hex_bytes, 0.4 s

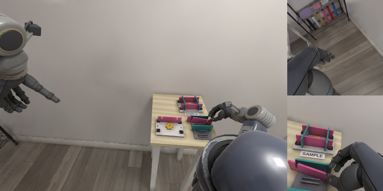R 365 537 494, -38 90 20, 28 -9 96, 13, tips 15 33 124, 24 61 125, 6 60 125, -10 40 66, -22 39 60. L -322 272 319, 22 96 19, 97 -20 -11, 96, tips 15 12 123, 21 -106 124, 4 -106 125, -13 -107 122, -28 -104 102. Base. Camera 608, 0 62 79, 100 0 0

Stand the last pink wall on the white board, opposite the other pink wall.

7B17E68AD7E88087F6DE0800800800800800800800800800800800800800800800800800800800800800000800800800800800800800800800800800800800800800800800800
